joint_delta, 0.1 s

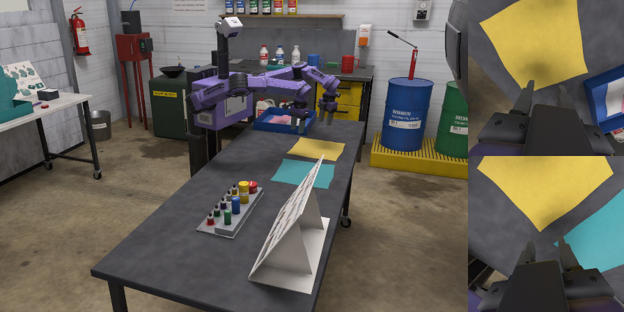R joints 118 4 65 77 -23 -92 18, 485 49 145, -10 4 -99, 94 -32 -11, 47. L joints 110 42 71 83 -35 -114 -33, 551 238 145, -10 4 -99, -94 32 11, 47. Torso joints 673. Base. Camera 1373 -1625 817, -56 72 -40, 79 61 -2

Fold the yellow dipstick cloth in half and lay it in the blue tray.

R479484501473483496460505 L497524493524478528522505 B500500500
